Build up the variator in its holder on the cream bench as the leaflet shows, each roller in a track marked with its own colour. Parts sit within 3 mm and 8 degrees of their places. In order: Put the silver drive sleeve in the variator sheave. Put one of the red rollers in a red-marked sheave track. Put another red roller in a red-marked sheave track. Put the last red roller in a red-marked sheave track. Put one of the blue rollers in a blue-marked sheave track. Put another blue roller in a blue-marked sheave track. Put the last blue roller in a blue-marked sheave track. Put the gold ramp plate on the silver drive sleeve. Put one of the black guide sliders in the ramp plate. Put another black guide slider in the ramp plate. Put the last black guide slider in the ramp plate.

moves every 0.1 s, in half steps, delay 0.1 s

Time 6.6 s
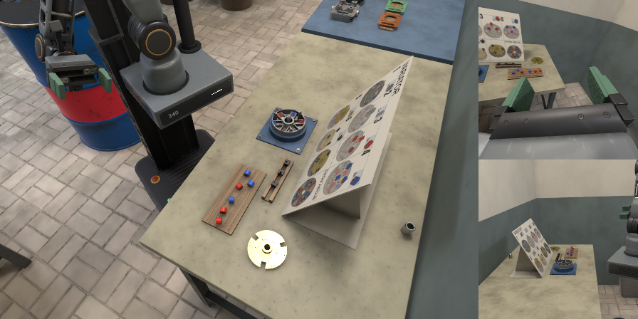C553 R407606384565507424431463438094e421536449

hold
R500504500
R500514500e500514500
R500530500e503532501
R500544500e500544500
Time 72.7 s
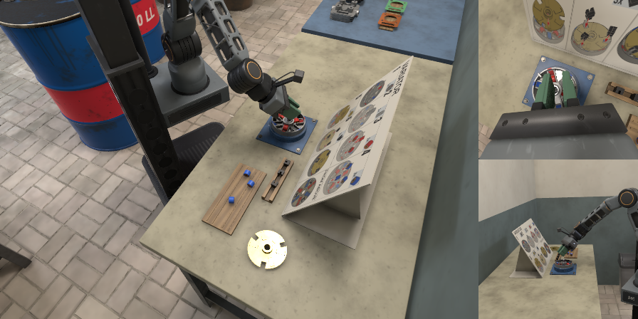C553 R534654406573569500499500400017e460572466

R415510436498526494500
R415514436498526494500
R417516435498526494500
R415520436498526494500
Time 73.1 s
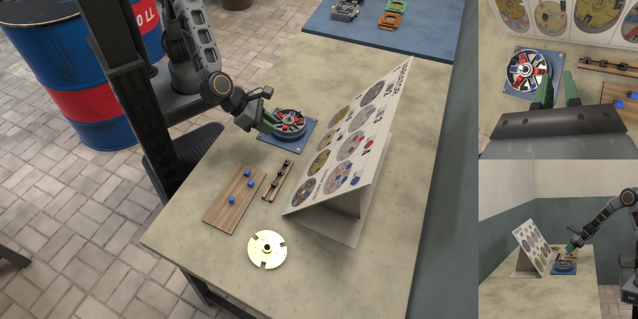C553 R516656392575565486481500402021e454572464

R416520438498524494500
R419518439498524494500
R424518443497522495500
R435516452497520495500
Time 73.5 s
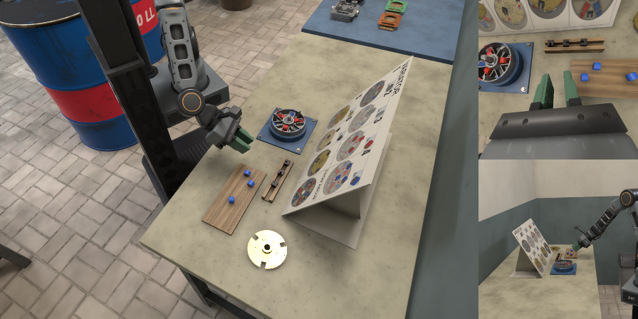C553 R496660377574561470463500407021e448574456

R449512462498516497500
R466508474499510498500
R480504484499506498500
R490502492500504500500
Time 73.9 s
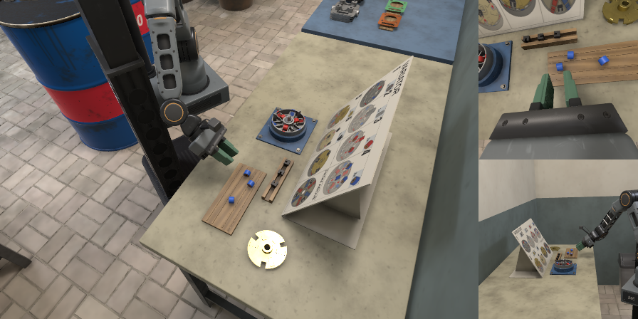C553 R488662372573559464456500410021e446576453

hold
hold
hold
R512502497
R523506492500498500500
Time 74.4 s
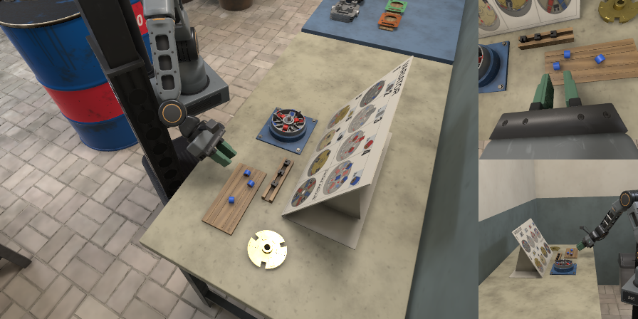C553 R487662371572559463455500411021e446576453

R536510486500496500500
R544512483
R547514481500496500500
R544514483
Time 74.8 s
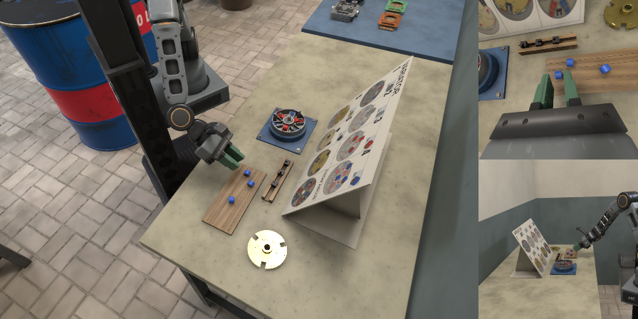C553 R494664368573559465456500410021e449578450

R530516487
R517516493
R505514497
R502510499
